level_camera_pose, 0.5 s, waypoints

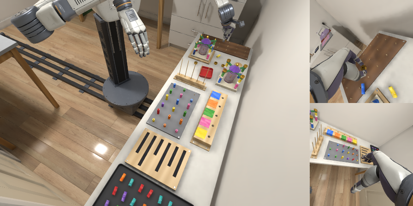R -54 428 601, 0 100 0, 61 0 -79, 96, tips 15 -12 123, 21 106 124, 4 106 125, -13 107 122, -28 104 102. L 493 638 993, -1 100 0, -74 -1 -67, 7, tips 16 -32 124, 15 -62 125, 7 -45 62, -10 -42 56, -22 -42 51. Base. Camera 1517, 3 81 58, 100 -4 0
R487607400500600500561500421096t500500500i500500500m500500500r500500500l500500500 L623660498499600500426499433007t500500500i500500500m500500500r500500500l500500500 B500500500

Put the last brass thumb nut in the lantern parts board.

R486607400 L625673499500600500424499435000t500484495i502517494r500501501l501501501 B499500500
